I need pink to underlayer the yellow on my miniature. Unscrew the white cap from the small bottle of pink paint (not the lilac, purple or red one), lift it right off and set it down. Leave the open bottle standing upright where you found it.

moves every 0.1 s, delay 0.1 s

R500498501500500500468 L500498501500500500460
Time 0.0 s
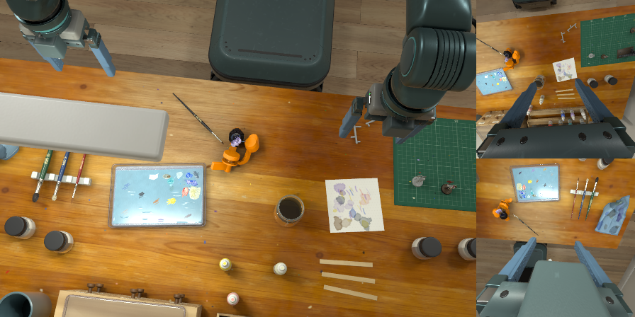C574 R439670336499600500401499512080e448607360 L561670305500600500599500489080e563607331

R506498494498500501500 L498498495497505501460
R515498483494501503500 L495498486493513502460
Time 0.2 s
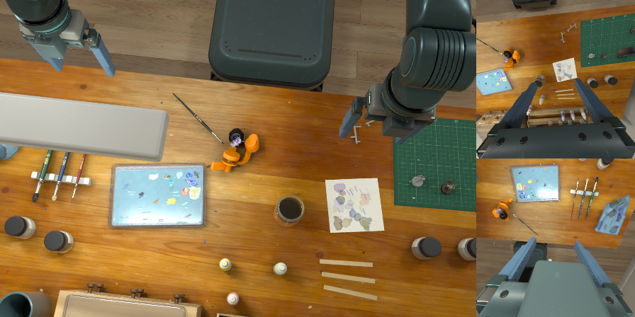C574 R439670336499600500401499512080e448607360 L560670305500600500599500488080e563607331

R526497472491501506500 L493497477489521503460
R535495464488501507500 L491495470486527503472
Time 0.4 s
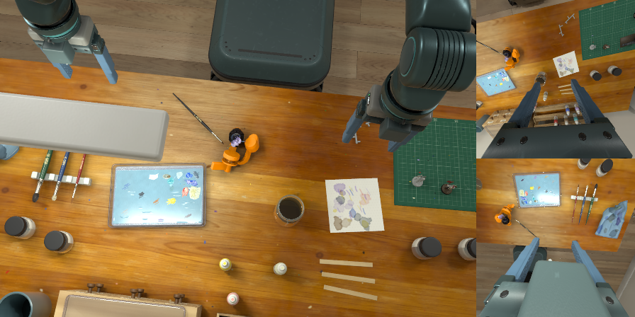C574 R445670329495600493401496513053e456607358 L558669299497600491596500471049e563607330

R540493461486501506500 L490493467484529502500
R542491461484500505500 L489490467483529501500
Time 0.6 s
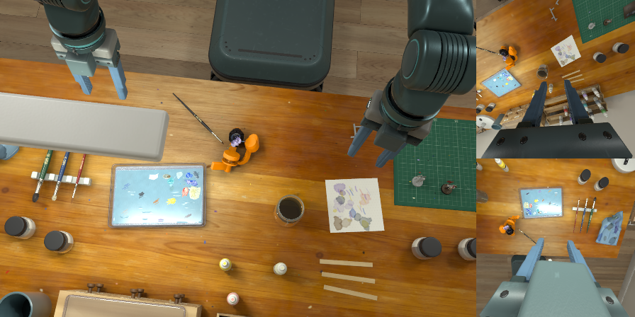C574 R451669323491599486401493514048e461607356 L557669294494598484590499456035e563607330

R544489463484500504500 L490488468482527499500
R545488466485500503500 L491486469482526498500
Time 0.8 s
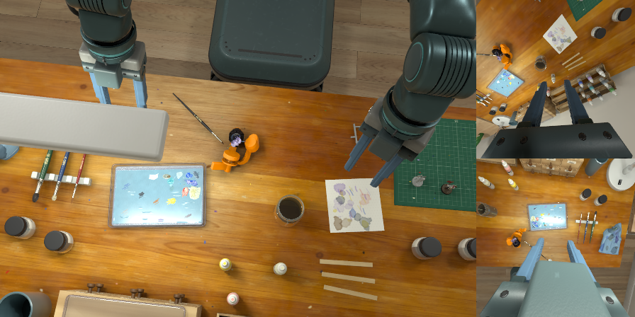C574 R460667314487596475401491515048e470607355 L555667286489596473579492439035e564607329

R547486468485500502500 L492485470481525496500
R548485470485499501500 L493484471481523495500
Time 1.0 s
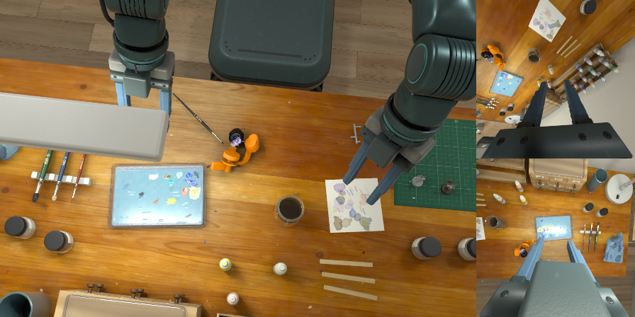C574 R470665307485592465402490516048e480607354 L553665280485592463565482427035e564607328

R550484473485498500500 L494482473481522494500
R551483475485498499500 L495481474481521492500
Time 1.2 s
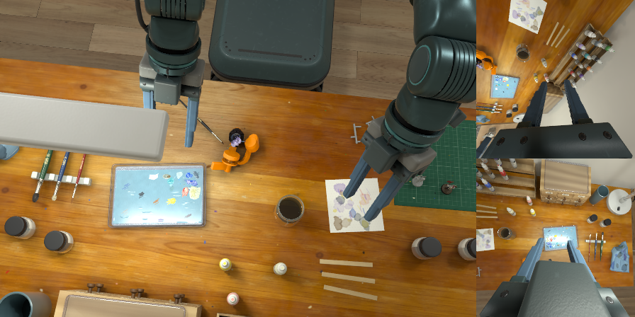C574 R484661298485587452402492516048e494607354 L551661272481585452547465419035e565607327

R551482478485498498500 L496480475481519491500
R552481480486497498500 L497479476481518491500
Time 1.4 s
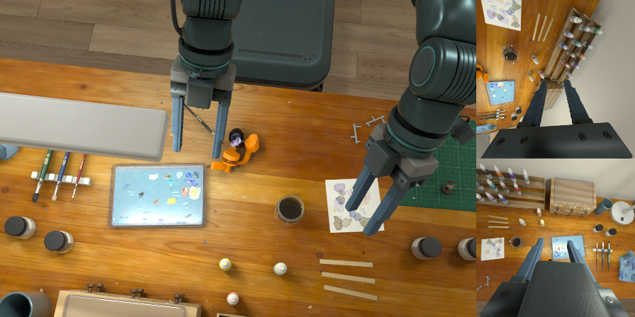C574 R492659294486583445401494515048e498607354 L550658268479581446536455419035e565607327

R547482484487497498500 L498481480484515491500
R539484489490498497500 L499483484487511492500
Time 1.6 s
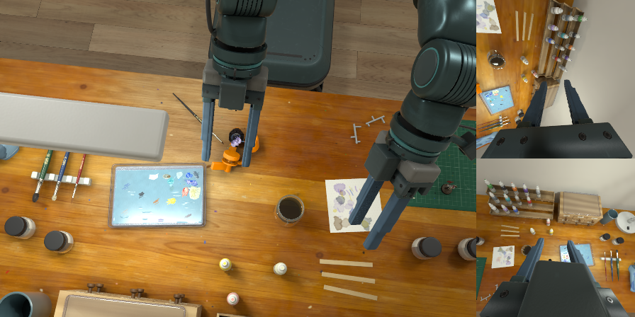C574 R503655290489577437401497513048e506607354 L550654262477575438522442422035e566607327

R525489494493498498500 L499488490491507495500
R511494499 L500493497496503498500
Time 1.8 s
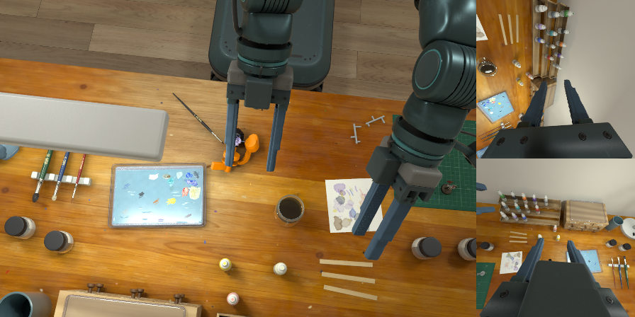C574 R511653288491573432401499512048e513607355 L549652259476571434513435426035e566607326

hold
hold
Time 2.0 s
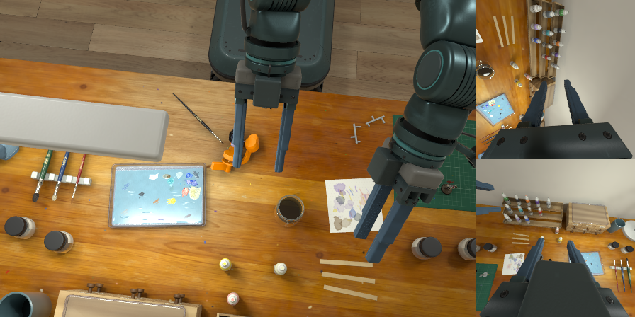C574 R512652288492572431401500512048e514607356 L549651258476570433512433427035e566607326

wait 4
R499497502
hold
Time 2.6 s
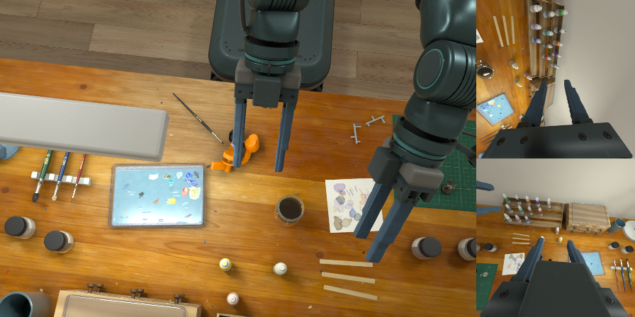C574 R512652288492572431401500511048e514607356 L549651259476570433512433427035e566607326

hold
hold
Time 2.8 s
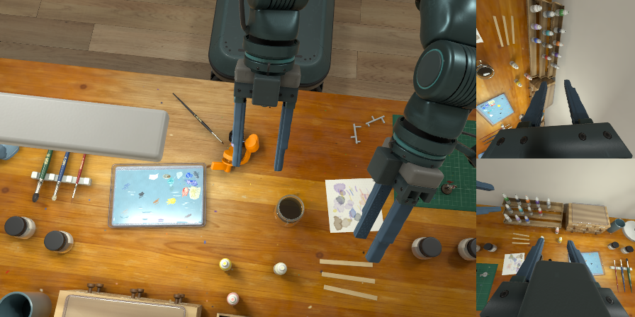C574 R512652288492572431401500511048e514607356 L549651259476570433512433427035e566607326

R500499501
R500501501e500503498 L500501501e500503499
R500506501e500508499 L500505501e500508499
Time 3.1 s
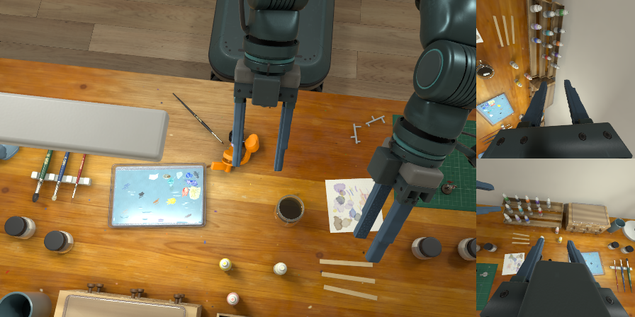C574 R512652288492572431401500511048e514607356 L549651259476570433512433427035e566607326

R500511501e500513499 L500511501e500513499
R500515501e500517499 L500515501e500517499
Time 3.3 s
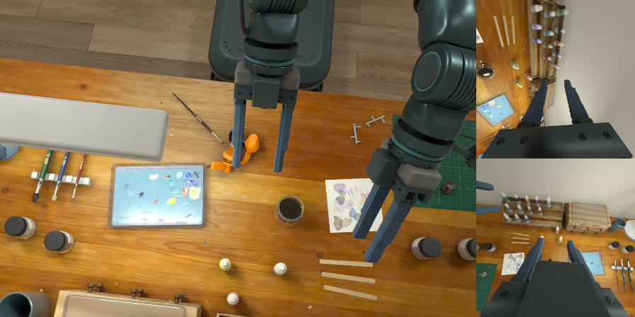C574 R512654288492572431401500511048e514608356 L549653259476570433512433427035e566608326

R500519501e500520498 L500519501e499520498
R500523501e500522497 L500523501e499522498
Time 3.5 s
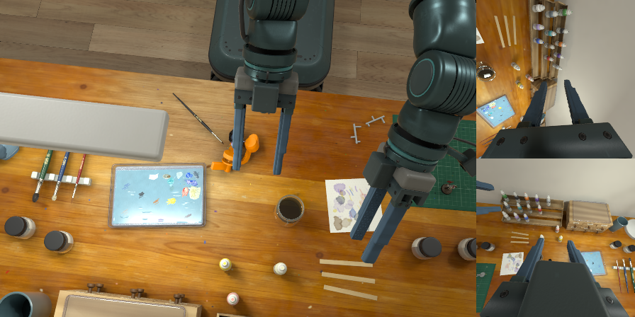C574 R512658288492572431401500511048e514612356 L549657259476570433512433426035e566612326

R500526501e500522495 L500526501e499522496
R499525501e499522496 L499525501e499522497
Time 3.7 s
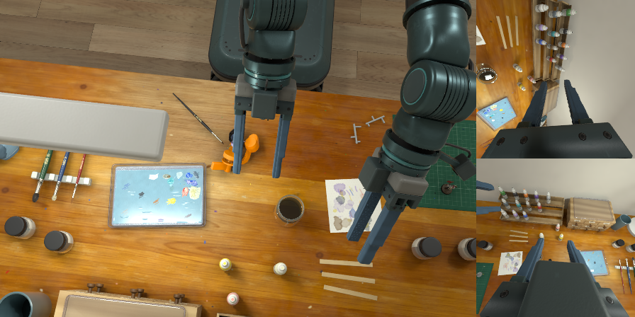C574 R512665288492573432401500511048e514619356 L549664259476571434512434426035e566619326

R499524501e499522497 L499524501e499522498
R500524501e500522498 L500524501e499522498
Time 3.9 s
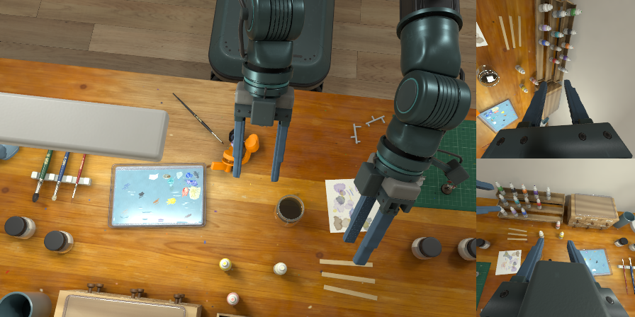C574 R512669288492573432401500511048e514622355 L549668258476571434512434425035e566622325

R500524501e500522498 L500523501e500522499
R500523501e500522499 L500523501e500522499
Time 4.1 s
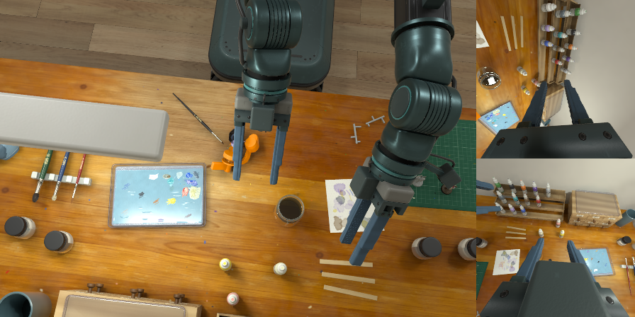C574 R512674288492573432401500511048e514627355 L549673258476571434512435425035e566627325

R500523501e500522499 L500522501e500522499
R500523501e500522499 L500522501e500522499
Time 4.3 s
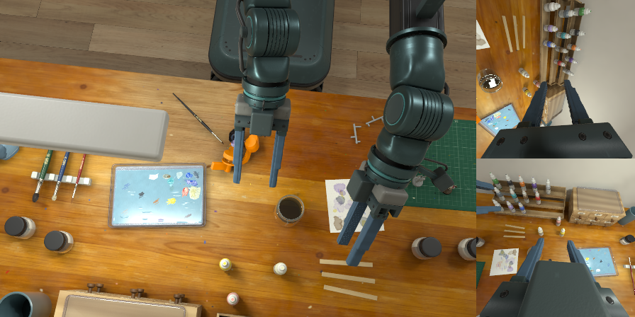C574 R512679288492573432401500511048e514632355 L549678258476571434512434425035e566632325

R500523501e500522499 L500523501e500522499
R500523501e500522499 L500523501e500522499
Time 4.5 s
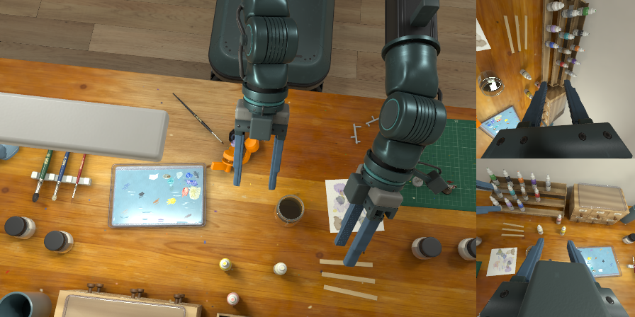C574 R512685288492573432401500511048e514639355 L549684258476571434512434426035e566639325

R500525501e500522498 L500525501e500522498
R500524501e500522498 L500524501e500522498
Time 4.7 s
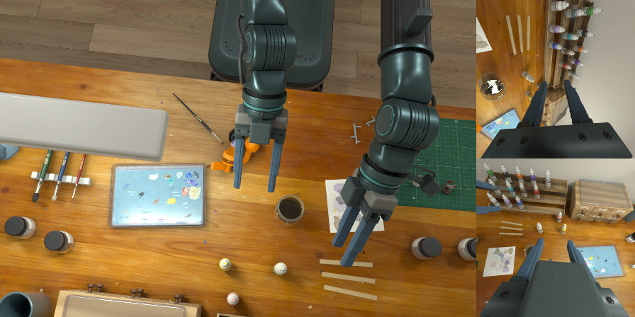C574 R512690288492573432401500511048e514644355 L549689259476571434512434425035e566644325

R500524501e500522499 L500523501e500522499
R499524501e500522499 L500523501e500522499
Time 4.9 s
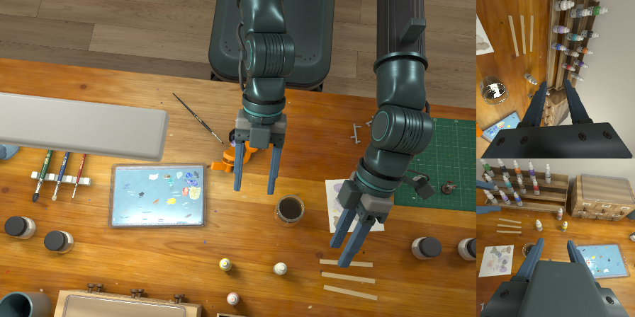C574 R512694288492573432401500511048e514647355 L549693258476571434512435425035e566647325

R500523501e500522499 L500523501e500522499
R500523501e500522499 L500523501e500522499
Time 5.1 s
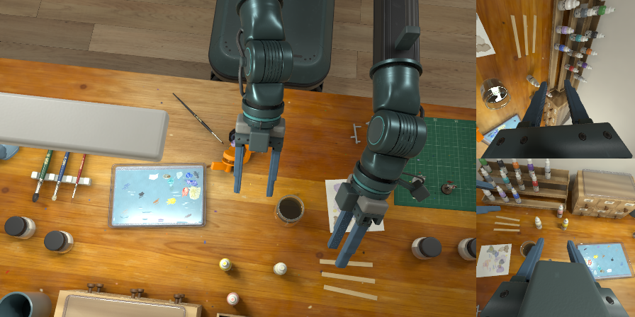C574 R512699288492573432401500511048e514652355 L549698259476571434512434425035e566652325

R500523501e500522499 L500523501e500522499
R499523501e500522499 L500523501e500522499
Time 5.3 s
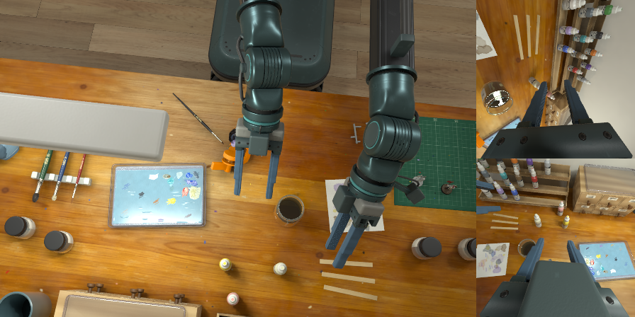C574 R512704288492573432401500511048e514657355 L549703259476571434512434425035e566657325

R500524501e500522499 L500523501e500522499
R500523501e500522499 L500522501e500522499
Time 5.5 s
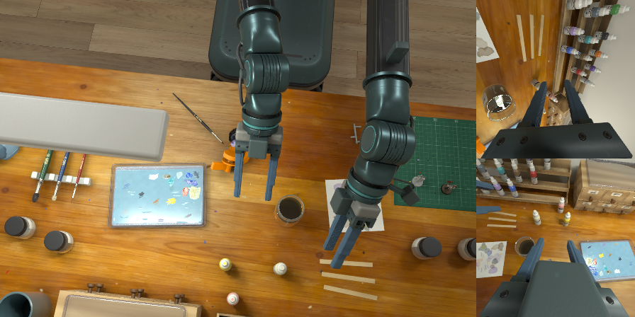C574 R512709288492573432401500511048e514662355 L549708259476571434512434425035e566662325

R500520501e500522501 L500520501e500522500
R500516501e500521502 L500516501e500521502
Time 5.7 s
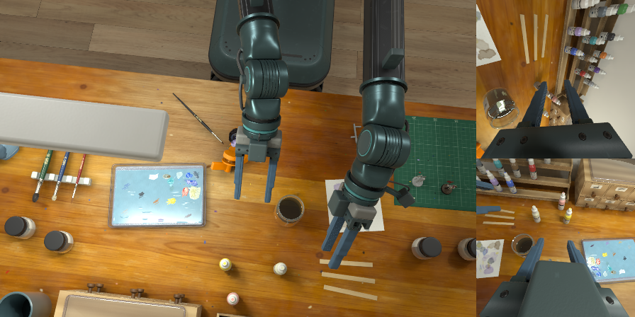C574 R512715288492573432401500511048e514669356 L549714259476570433512434426035e566669326

R500511501e500515501 L500510501e500515501
R500504501e500507500 L500504501e500507500
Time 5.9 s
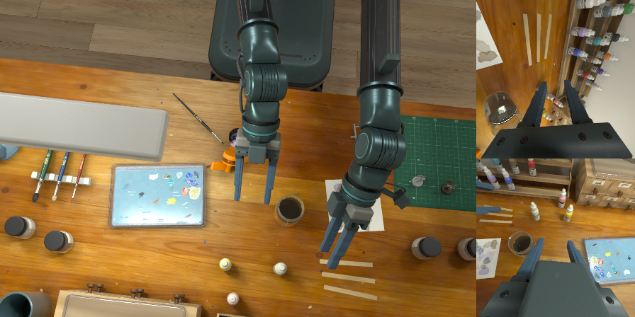C574 R512718288492572431401500511048e514673356 L549717259476570432512433427035e566673326

Re500502499 Le500502499
R500498501
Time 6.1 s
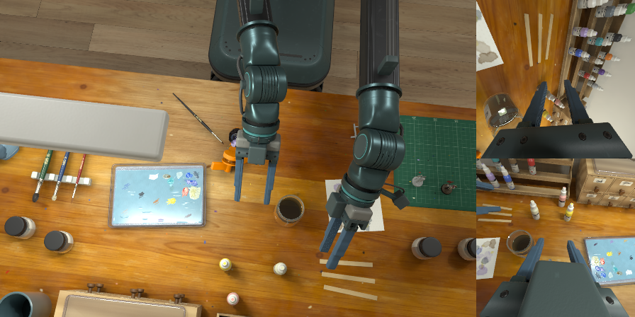C574 R512719288492572431401500511048e514673356 L549717259476570433512433427035e566673326

hold
hold
R499498487500497500500 L500495497496506494500
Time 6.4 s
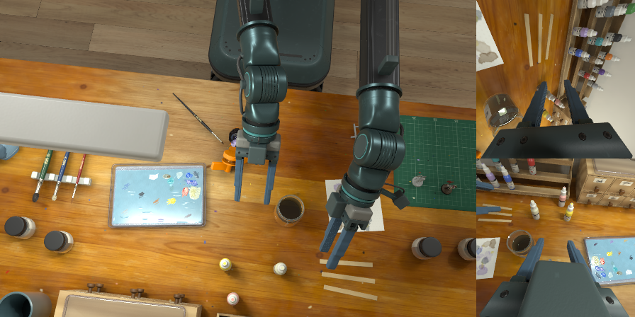C574 R512719288492572431401500511048e514673356 L549717259476570433512433427035e566673326

R498498471500494499500 L500492494491512487500
R496498455499491499500 L500489491487516482500
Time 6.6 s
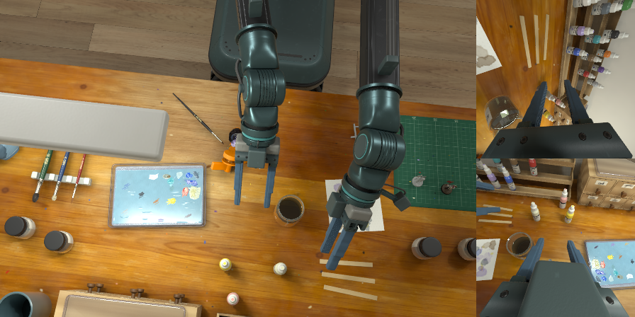C574 R511719282495572431400500507048e512673350 L550716257476568431500429430035e566673326

R495497448499489499500 L500486490485519479500
R492495445498488499500 L501485489484519476500
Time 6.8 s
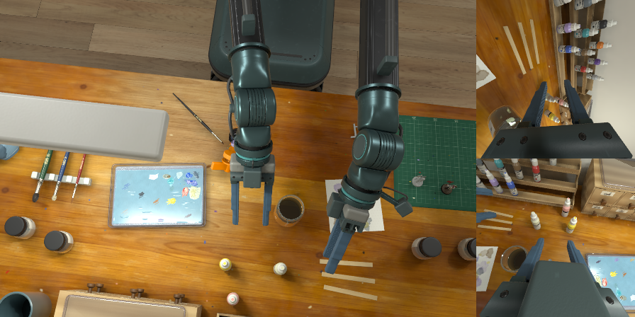C574 R511719274500572430400501501048e510673345 L549714255477565428484424437035e566673326

R490493445497489500500 L501485489484518476500
R488491445495489500500 L500484490485518475500
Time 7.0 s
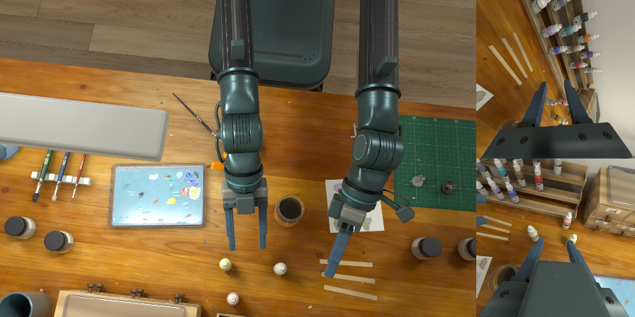C574 R509718262506571430400501493048e506673333 L550712253478561424462423449035e566673326

R487490447495490500500 L501485491485517476500
R486490455495492500500 L501486493487514479500
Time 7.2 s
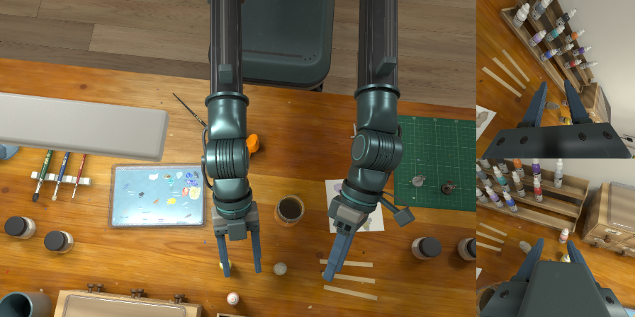C574 R505716247513568428401500483048e498673317 L550709250478555420438428467035e566673326

R489491467496494500500 L501488495490510484500
R494493483 L501492498494505491500
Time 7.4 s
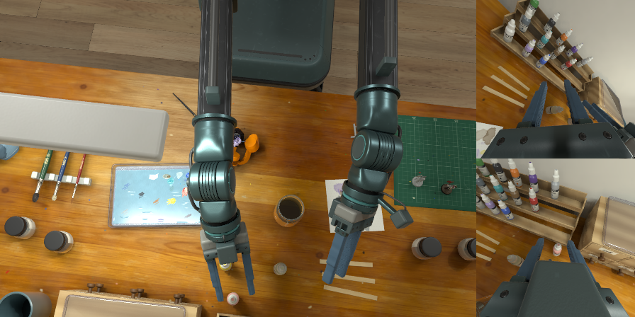C574 R503716240515567427402500479048e496673313 L550707249478553418430433476035e566673326

R498496495499499500500
L500497501
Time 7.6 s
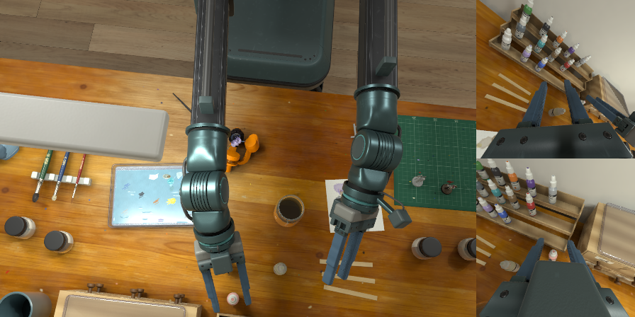C574 R502715237517566426403500478048e493673309 L550706249479551417425437480035e566673326

R500497501 L500497501500500500500
hold
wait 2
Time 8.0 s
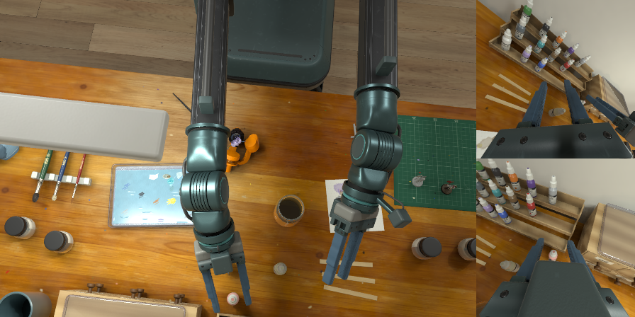C574 R502715237517566426403499478048e493673309 L550706249479551417425437480035e565673326

hold
R501497501
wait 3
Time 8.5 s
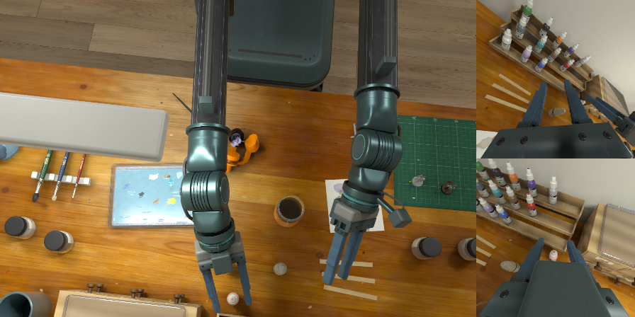C574 R503715237517565426403499478048e493673309 L550706249479551417425436480035e565673326

R500497503
R500497505
R499497505
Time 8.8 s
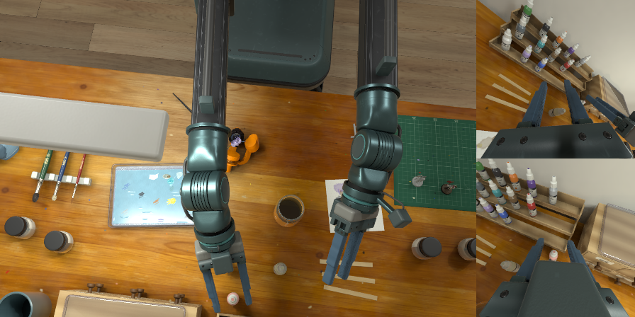C574 R503715238517565426403500478048e493673309 L550706249479551417425436480035e566673326

hold
hold
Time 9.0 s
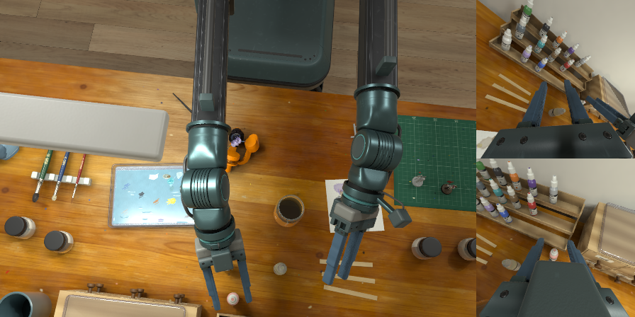C574 R502715239517565426403499478048e493673310 L550706249479551417425436480035e566673326

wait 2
L500498501
R501502500e500505499 L500502501e500505499
R501509500e500512499 L500509501e500512499
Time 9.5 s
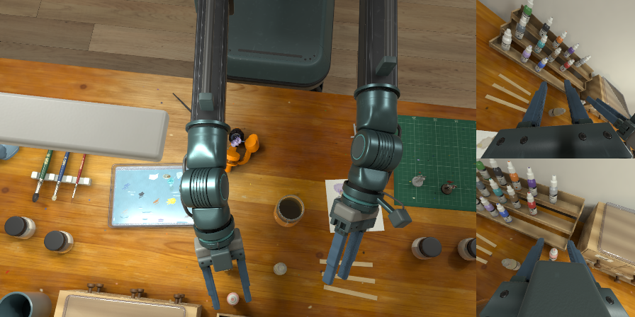C574 R502715239517565426403500478048e493673310 L550706249479551417425437480035e566673326

R500517501e500518498 L500518500e499518498
R500523501e499522497 L500524500e499522497
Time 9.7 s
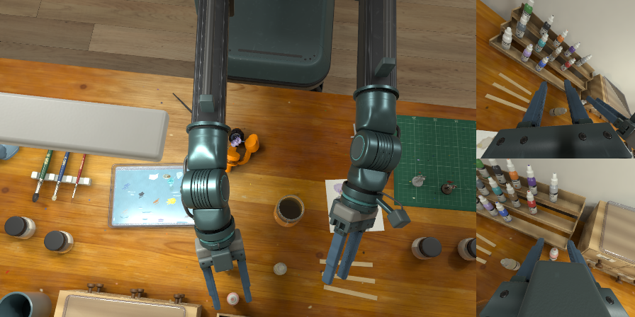C574 R503717239517566426403500477048e493675310 L550708249479552417425437480035e566675326

R500526501e500523496 L500526501e499523497
R500525501e500522496 L500525501e499522498
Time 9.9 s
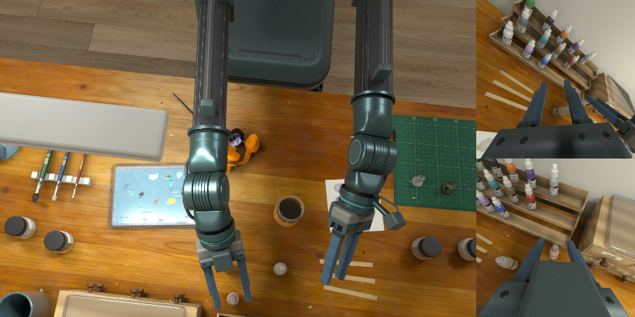C574 R502724239517566427403500477048e493683309 L550715248479552417425437479035e565683325

R500523501e499522498 L500523501e499522498
R500523501498500499500e499522498 L500522501e499522499
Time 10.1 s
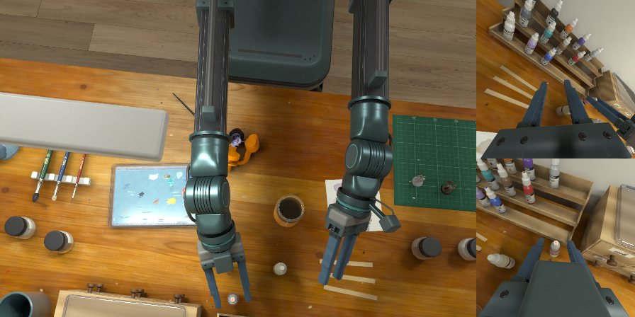C574 R503728239516567427403500477048e493685309 L550719248479553418425437479035e565685325

R500520501e499522499 L500520501e500522500
R499515501e499521502 L500515501e500521501
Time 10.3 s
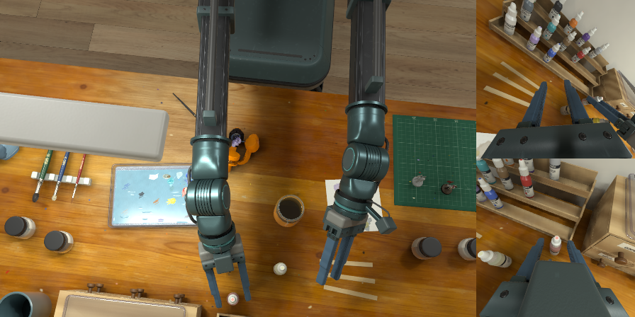C574 R503733239517567427403500477048e493690309 L550724248479553418425437479035e565690325

Re499512501 L500506501e500512501
hold
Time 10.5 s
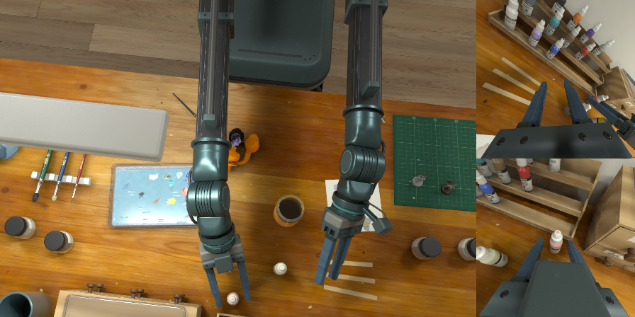C574 R502737239517565426403500478048e493696310 L550729249479552417425437480035e565696326

L500496501
hold
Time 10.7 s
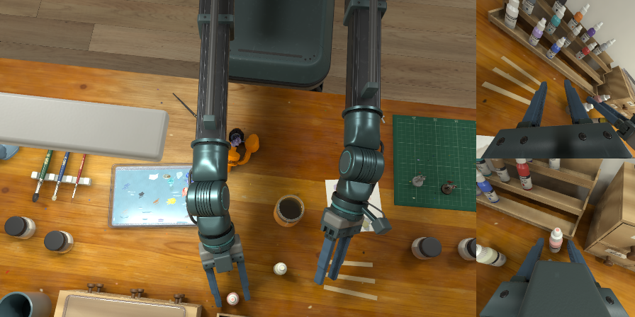C574 R502737239517565426403500478048e493696310 L550729249479551417425437480035e565696326

R500498500
R500498500500500500460
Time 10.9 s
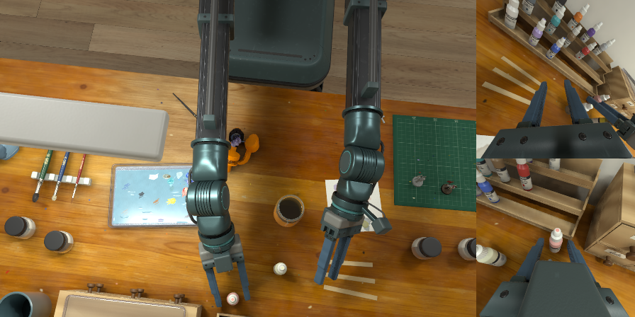C574 R502737239517565426403500477048e493696310 L550728249479552417425437480035e565696326

R500498501500500500460
R501497501500500500460
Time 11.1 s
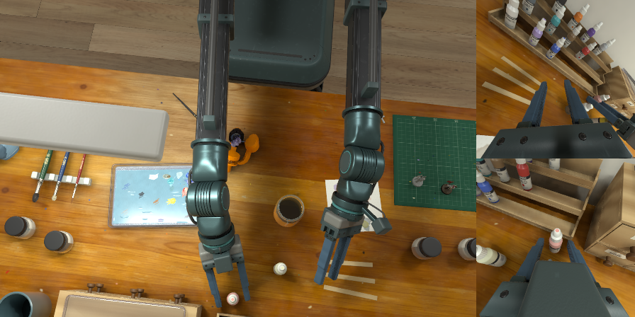C574 R502737239517566426403500477048e493696310 L550729249479552417425437480035e565696326

hold
R500497501500500500460
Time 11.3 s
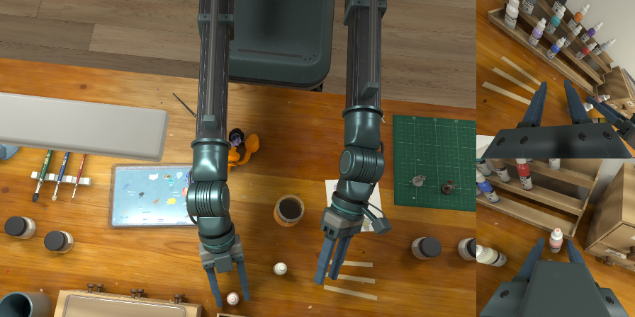C574 R502737239517565426403500477038e493696310 L550729249479552417425437480035e565696326

R499498501500500500469
hold
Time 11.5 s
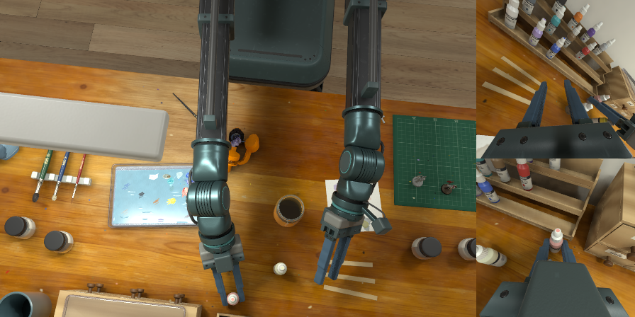C574 R502737239517565426403500477023e493696310 L550729249479552417425437480035e565696326

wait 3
R500496500 L500496501
R500492500e500495499 L500493501e500495499
